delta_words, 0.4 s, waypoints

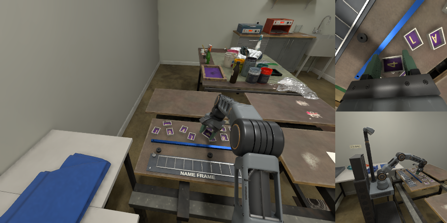R 212 557 533, -30 94 -17, -68 -9 72, 52. Base. Head 9 37. Camera 628, 0 61 79, 100 0 0

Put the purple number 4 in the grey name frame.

R right 13 up 1 near 37 ccw 23 tipright 11 close 3 B500500500 E499500
